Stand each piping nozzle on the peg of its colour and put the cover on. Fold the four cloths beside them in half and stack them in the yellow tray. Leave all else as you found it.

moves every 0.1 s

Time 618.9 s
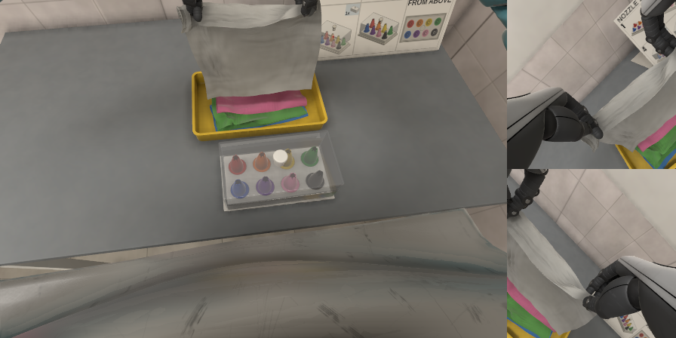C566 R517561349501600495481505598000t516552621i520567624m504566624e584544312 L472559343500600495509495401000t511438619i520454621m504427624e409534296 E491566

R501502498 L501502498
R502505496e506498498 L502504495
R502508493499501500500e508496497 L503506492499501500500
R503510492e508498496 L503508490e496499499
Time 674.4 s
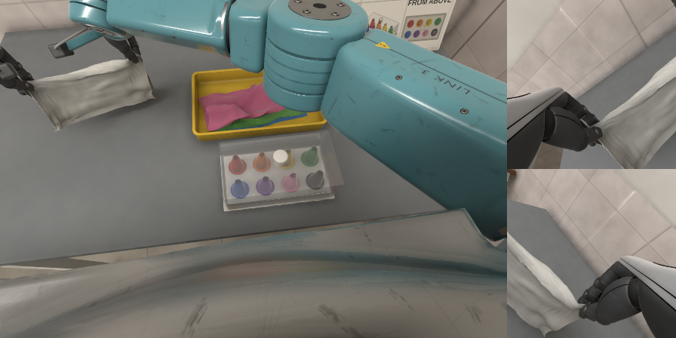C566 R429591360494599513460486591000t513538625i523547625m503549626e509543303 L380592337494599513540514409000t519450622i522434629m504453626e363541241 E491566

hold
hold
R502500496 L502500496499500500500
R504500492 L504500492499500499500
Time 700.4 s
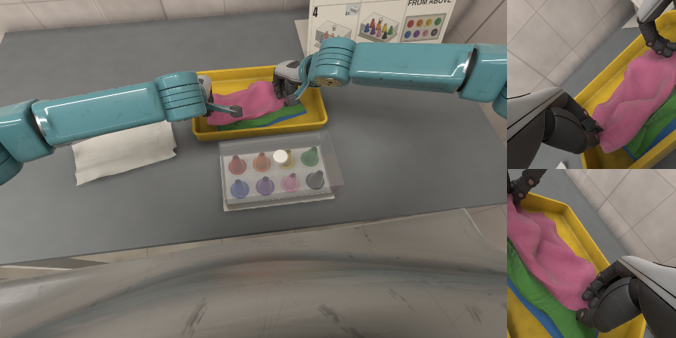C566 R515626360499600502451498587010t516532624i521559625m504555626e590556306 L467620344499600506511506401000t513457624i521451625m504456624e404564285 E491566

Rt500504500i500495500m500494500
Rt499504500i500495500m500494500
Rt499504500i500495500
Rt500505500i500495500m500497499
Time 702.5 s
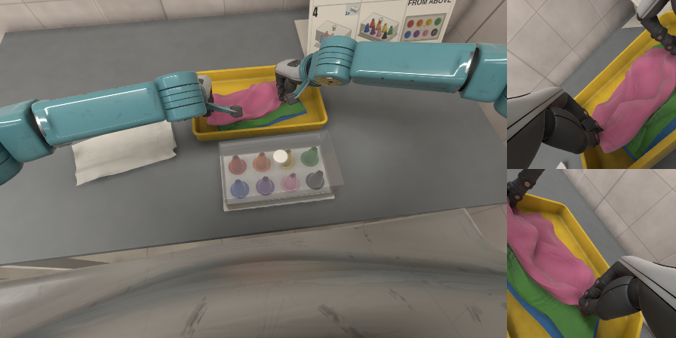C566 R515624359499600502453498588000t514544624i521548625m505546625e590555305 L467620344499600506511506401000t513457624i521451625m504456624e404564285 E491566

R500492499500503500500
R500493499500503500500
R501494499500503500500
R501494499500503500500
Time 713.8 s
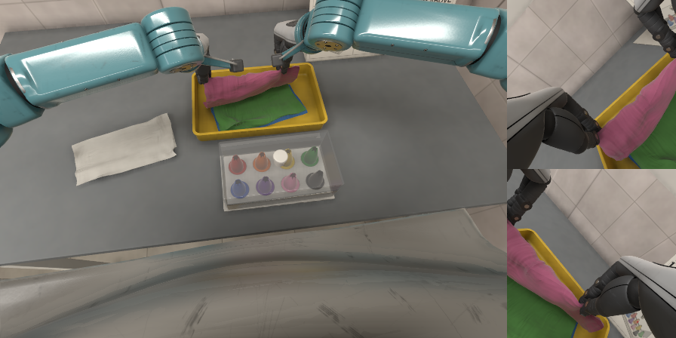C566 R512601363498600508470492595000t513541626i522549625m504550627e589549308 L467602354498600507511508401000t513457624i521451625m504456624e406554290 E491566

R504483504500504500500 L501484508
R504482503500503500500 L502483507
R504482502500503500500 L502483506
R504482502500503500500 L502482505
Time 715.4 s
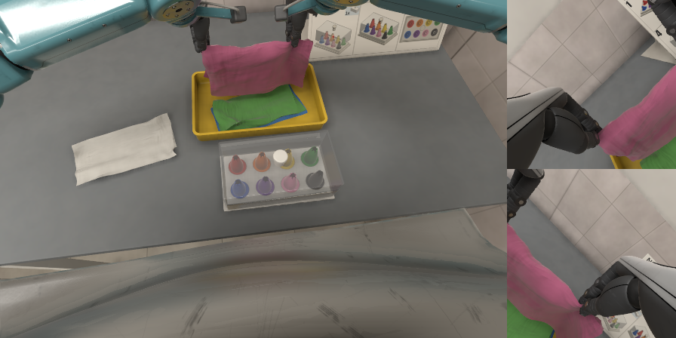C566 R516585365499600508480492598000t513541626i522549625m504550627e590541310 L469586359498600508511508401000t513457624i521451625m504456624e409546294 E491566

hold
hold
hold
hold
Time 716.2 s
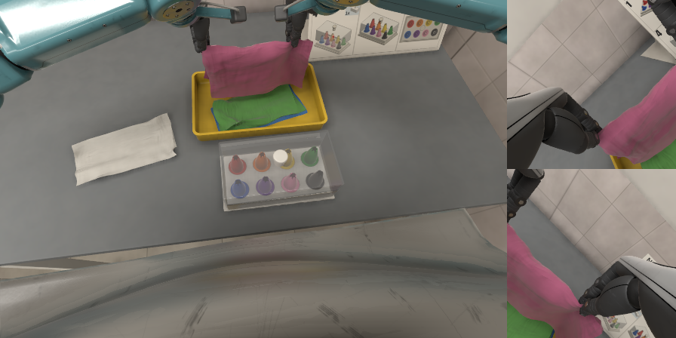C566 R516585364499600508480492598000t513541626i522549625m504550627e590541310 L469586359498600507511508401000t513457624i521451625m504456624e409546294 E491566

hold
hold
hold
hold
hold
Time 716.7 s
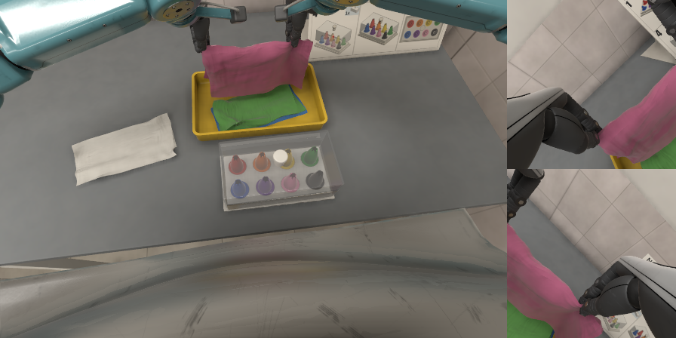C566 R516585364499600508480492598000t513541626i522549625m504550627e590541310 L469586359498600507511508401000t513457624i521451625m504456624e409546294 E491566

R500501503 L499501503
R499501506 L499502506501499500500e501497501
R499502509500500501500 L499503508
R499503510 L499504510
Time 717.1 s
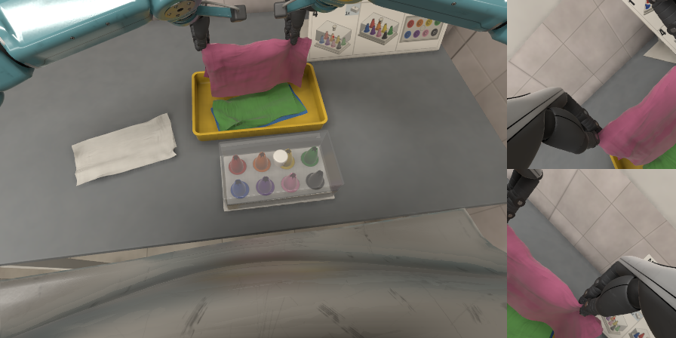C566 R515586367498600508480492598000t513541626i522549625m504550627e589542310 L469587362498600508512509401000t513457624i521451625m504456624e409545294 E491566

R500504511501500500500 L498505511501499500500
R499503512 L498505512
R499503512 L499505511501499500500
R499504512 L499505511
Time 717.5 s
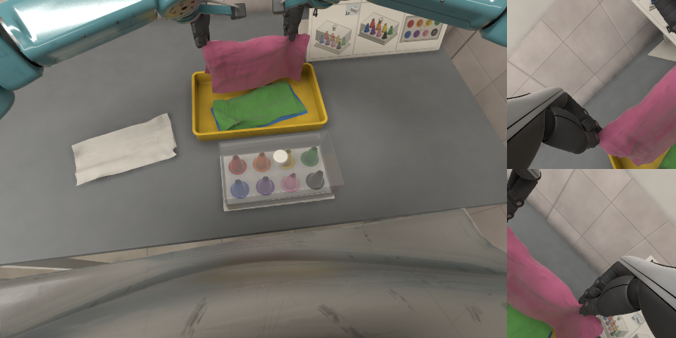C566 R515587372499600508480492598000t513541626i522549625m504550627e587542311 L468588366498600509514509401000t513457624i521451625m504456624e412546295 E491566

R500504512501500500500e496498502 L498506510
R500503512 L498508508501499500500
R499503512 L499510506
R499505511501500501500 L500511503
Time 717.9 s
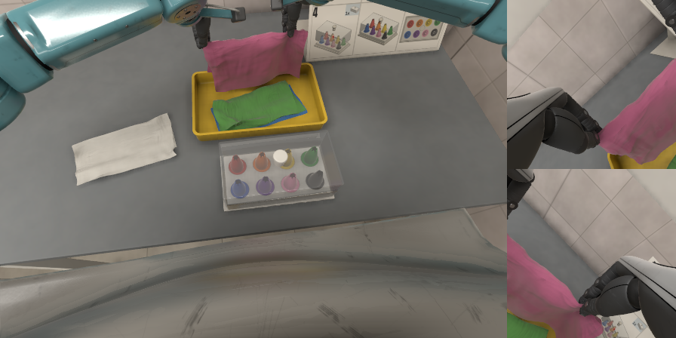C566 R515589378498600509480491598000t513541626i522549625m504550627e584542312 L467593370498599510515510402000t513457624i521451625m504456624e413548295 E491566

R499507510 L500512500
R500509508 L501511497
R500510505 L501510494
R500511503 L500509492
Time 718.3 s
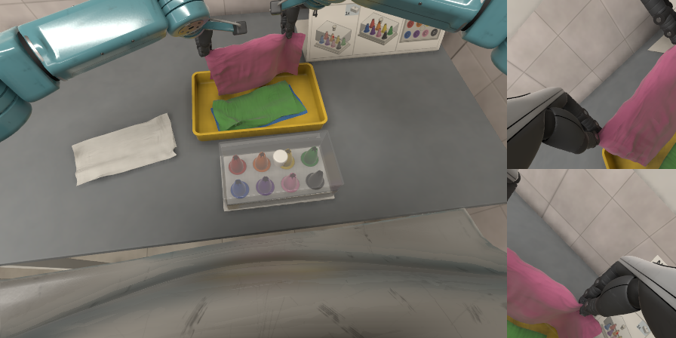C566 R515593381498599510480490598000t513541626i522549625m504550627e583544312 L468597368498599510515510402000t513457624i521451625m504456624e413550294 E491566

R500512500 L500509491
R500511496 L501509491
R501510493 L501509491
R501510492 L501509492499500500500
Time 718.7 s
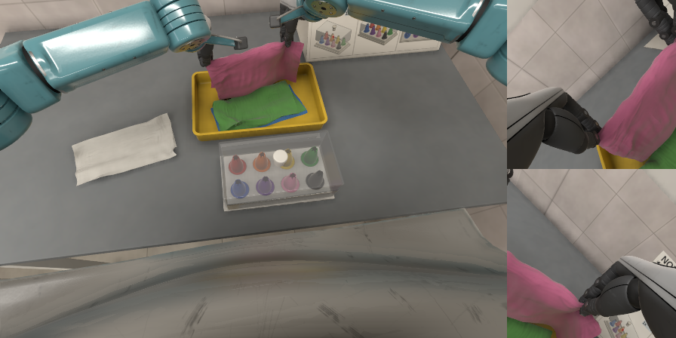C566 R515598379498599510480490598000t513541626i522549625m504550627e583547312 L468601364498599510515510402000t513457624i521451625m504456624e412553293 E491566

R501509491 L500510496
R501508492 L500511500
R501509493 L499511504e502501500
R501509496 L499510507
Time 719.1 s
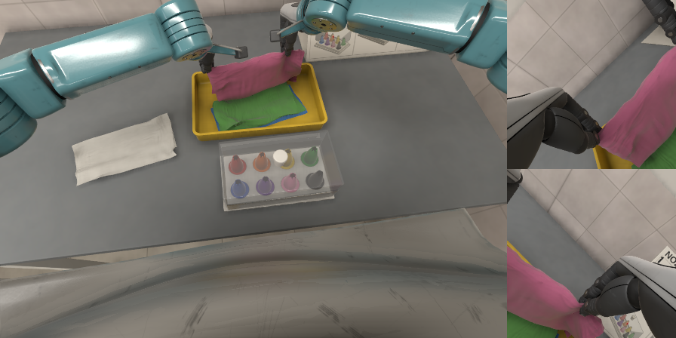C566 R515602376498599510480490597000t513541626i522549625m504550627e585549310 L468606365498600509515510402000t513457624i521451625m504456624e412555293 E491566

R500507502 L499508509
R499505508 L500508509
R499503510 L499507508
R499502509 L499506507
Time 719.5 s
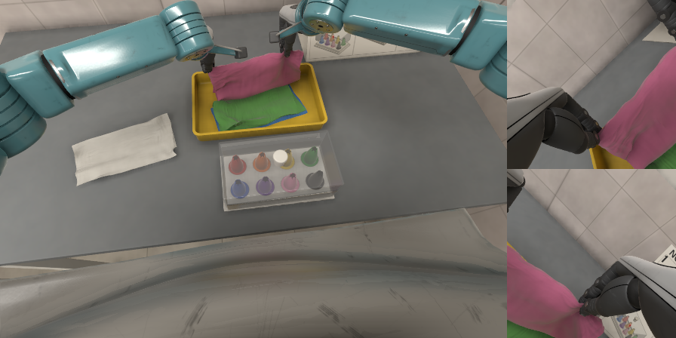C566 R515604379498599510480490598000t513541626i522549625m504550627e583550311 L468609368498600509515509402000t513457624i521451625m504456624e415556293 E491566

R499501507 L499504506
R499500506 L500503504
hold
R500500501
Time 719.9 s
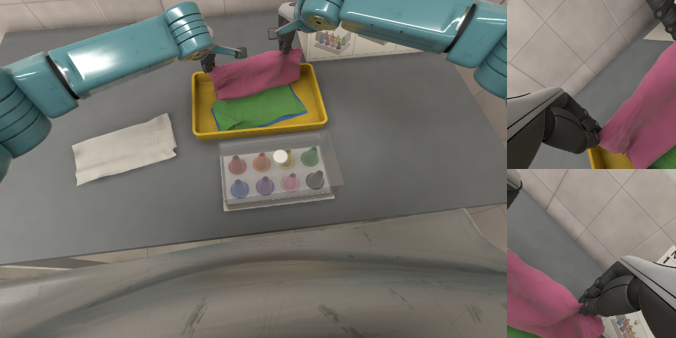C566 R514604381498599510480490598000t513541626i522549625m504550627e581550311 L468610370498600509515509402000t513457624i521451625m504456624e416556293 E491566

hold
hold
hold
hold
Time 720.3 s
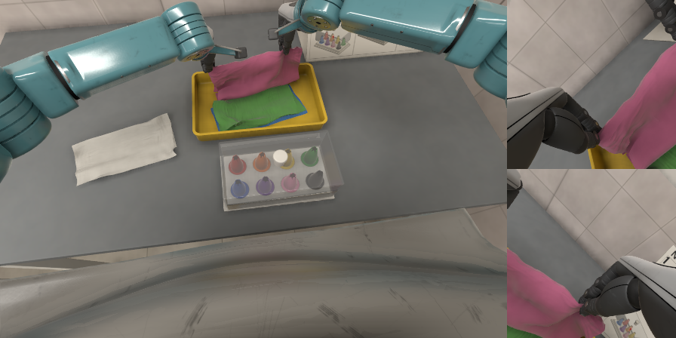C566 R514604381498599510480490598000t513541626i522549625m504550627e581550311 L467610370498600509515510402000t513457624i521451625m504456624e416556293 E491566

hold
hold
hold
hold
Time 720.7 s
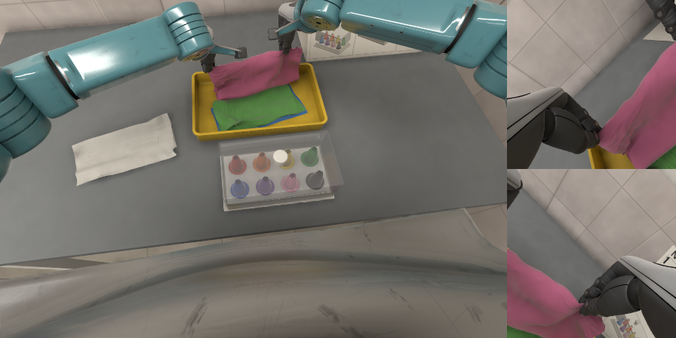C566 R514604380498599510480490598000t513541626i522549625m504550627e581550311 L467610370498600509515510402000t513457624i521451625m504456624e416556293 E491566

hold
hold
hold
hold
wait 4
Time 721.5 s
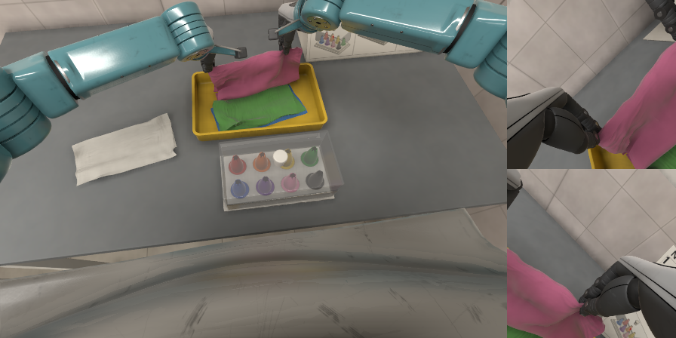C566 R514604380498599510480490598000t513541626i522549625m504550627e581550311 L467610370498600509515510402000t513457624i521451625m504456624e416556293 E491566

R500502499 L500502500
R500504498 L500504499
R501505495 L500505497
R501504492e504498499 L500504495
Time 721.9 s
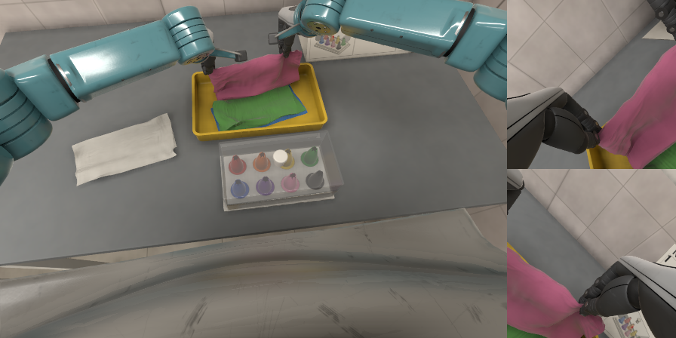C566 R515606379498599510480490597000t513541626i522549625m504550627e582551311 L467611369498600509515510402000t513457624i521451625m504456624e416557293 E491566

R502503490e505498499 L501503493
R502501490 L501502492
R501502490 L501502492
R501502490 L501502492
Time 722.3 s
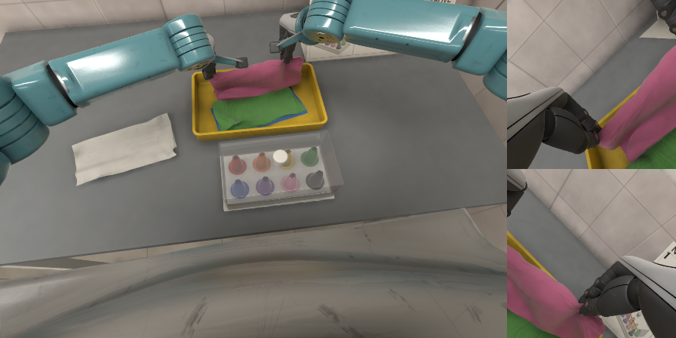C566 R515606375498599510480490597000t513541626i522549625m504550627e584551310 L468612366498600509515510402000t513457624i521451625m504456624e414558292 E491566

R501503490 L501502492
R502504491 L500502492
R502505491 L501502492
R501505490 L501503493
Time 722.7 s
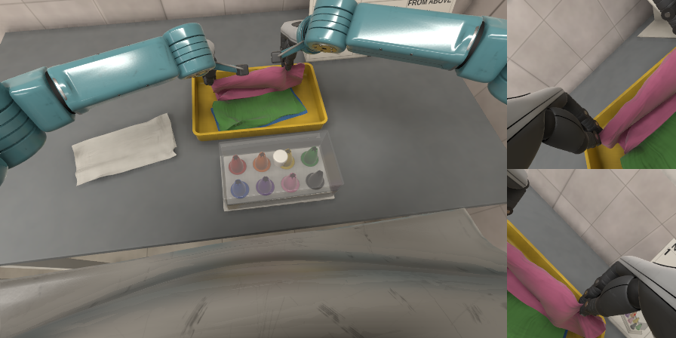C566 R516608371498599510480490597000t513541626i522549625m504550627e587552309 L468613363498600510515510402000t513457624i521451625m504456624e413559291 E491566

R501504491 L501503493
R501504491 L500504493
R502505491 L501504492
R502506491 L501504492
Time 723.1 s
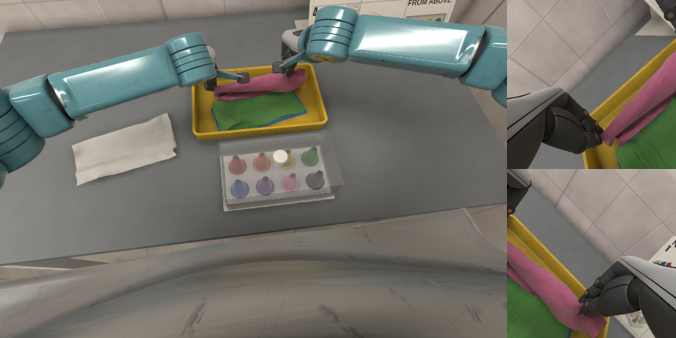C566 R516610367498599510480490597000t513541626i522549625m504550627e588553307 L469615359498600509515510402000t513457624i521451625m504456624e412560290 E491566

R502506492 L501503493e497499499
R501506492 L501504494
R502507493 L501504494
R502507492 L501505494
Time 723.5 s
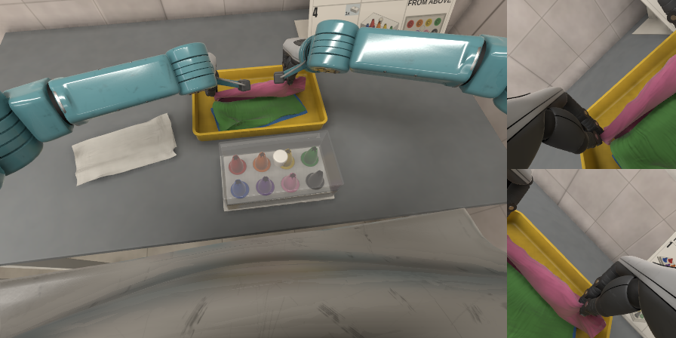C566 R517613363498599510480490598000t513541626i522549625m504550627e590555306 L469616356498600510515510402000t513457624i521451625m504456624e411561290 E491566

R501507492 L501505494
R501507493 L501506494
R502508494 L501506494
R502509494 L502506494
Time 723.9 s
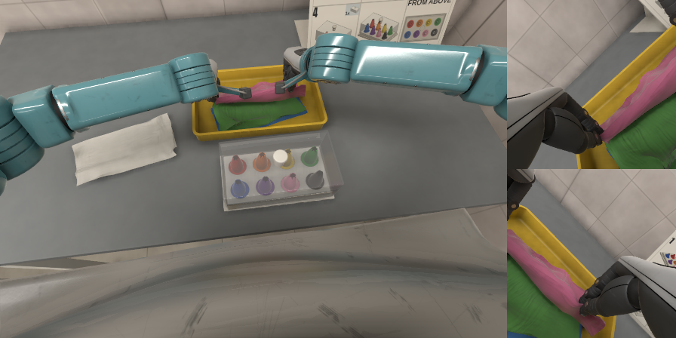C566 R518616360498599510480490598000t513541626i522549625m504550627e591557304 L470619354498600509515510402000t513457624i521451625m504456624e411563289 E491566

R501509494 L502506495
R501508494 L501506495
R502508494 L501506495
R502509495e500501500 L501507495
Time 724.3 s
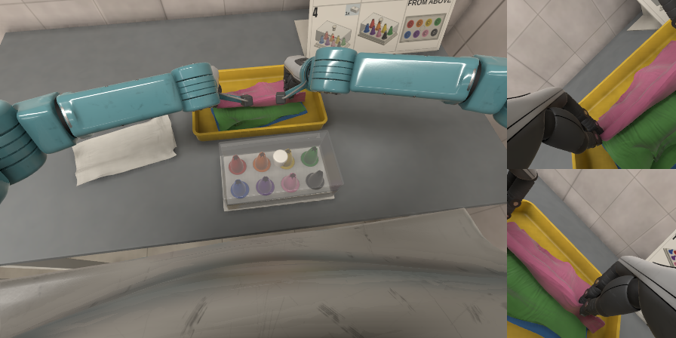C566 R518620358498599510480490598000t513541626i522549625m504550627e592558303 L470621352498600509515510402000t513457624i521451625m504456624e411564288 E491566

R501509495 L502507496
R501508496 L501506496
R501508496 L501505496
R501507496 L501505496
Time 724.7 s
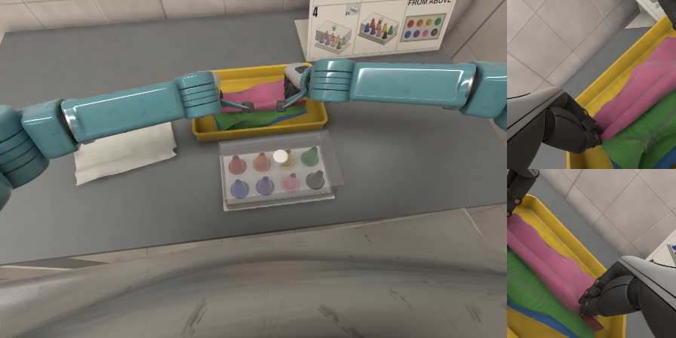C566 R519623356498599510480490597000t513541626i522549625m504550627e592559303 L471624350498600509515510402000t513457624i521451625m504456624e411566287 E491566

R501506497 L501505497
R500504498
hold
R500501500 L500501500
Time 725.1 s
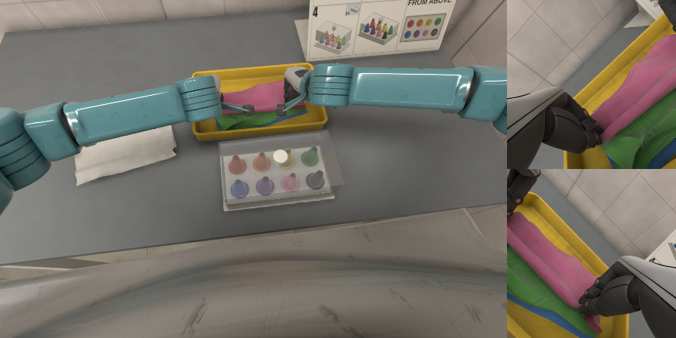C566 R519624355498599510480490597000t513541626i522549625m504550627e592560302 L471625349498600509515510402000t513457624i521451625m504456624e411567287 E491566

hold
hold
hold
R500495503 L500495502
R499490505 L499490505
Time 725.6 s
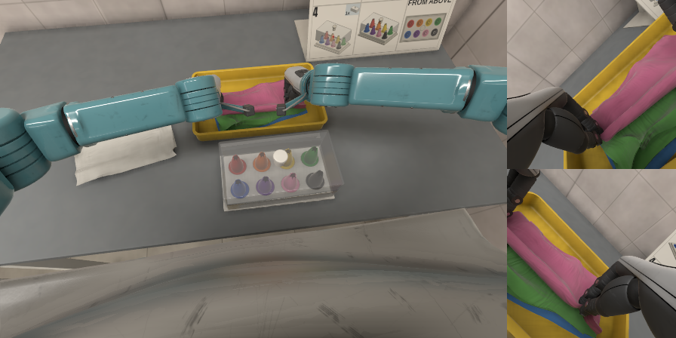C566 R519624355498599510480490597000t513541626i522549625m504550627e592560302 L471625349498600509515510402000t513457624i521451625m504456624e411566287 E491566

R498484508 L498484507e498489505
R497481510 L498481509e498487506
R497479512 L498479510e499487506
R497480512 L498480510
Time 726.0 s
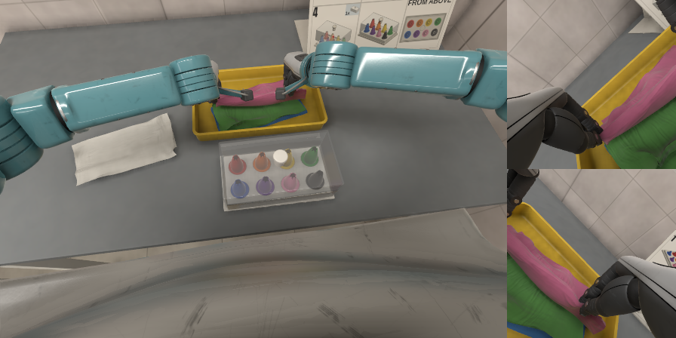C566 R518616360498599510480490597000t513541626i522549625m504550627e591556304 L470617353498600509515510402000t513457624i521451625m504456624e410562289 E491566

R497480512 L497479511
R497480512 L497480511
R497480513 L498480511
R498480513 L498480511
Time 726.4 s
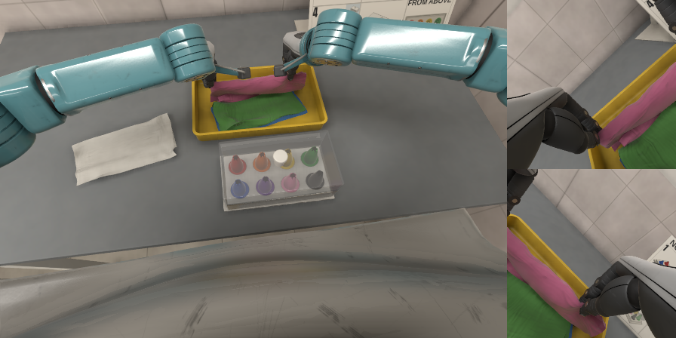C566 R517609364498599510480490598000t513541626i522549625m504550627e590552307 L469609357498600509515509402000t513457624i521451625m504456624e410557291 E491566

R498480512 L498479511
R498479511 L498479509
R499479508e497486506 L499479507
R499477505e499486505 L499478505e500486504
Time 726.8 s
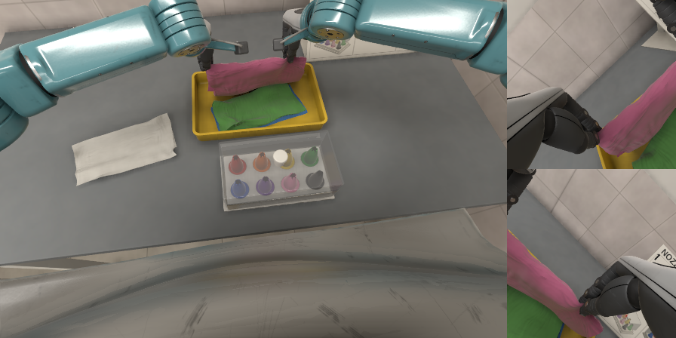C566 R516600369498599510480490598000t513541626i522549625m504550627e588548309 L468600361498600509515510402000t513457624i521451625m504456624e411553293 E491566

R500477501 L500477503e499485504
R500476498 L500477500
R501477495 L500478497
R501478493 L500478496
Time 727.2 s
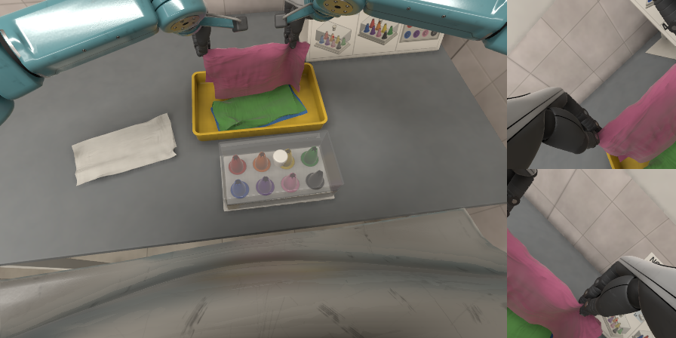C566 R516589369498599510480490597000t513541626i522549625m504550627e589543309 L468589362498600510515510402000t513457624i521451625m504456624e410548294 E491566

R501481492 L501481494
R501484492 L501484494
R501488493 L500488495
R500492495 L500491496
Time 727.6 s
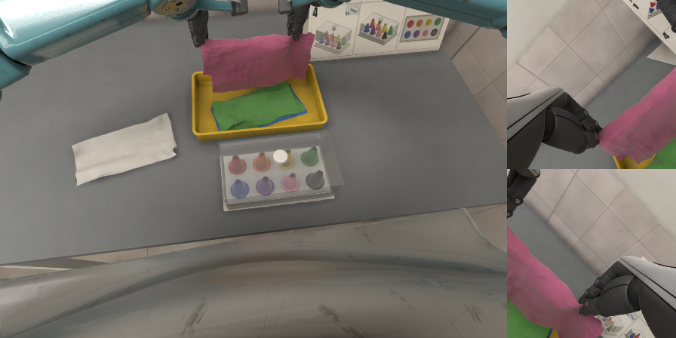C566 R516582366498599510480490597000t513541626i522549625m504550627e591540309 L469582359498600510515510402000t513457624i521451625m504456624e409545294 E491566

R500496498
hold
hold
hold
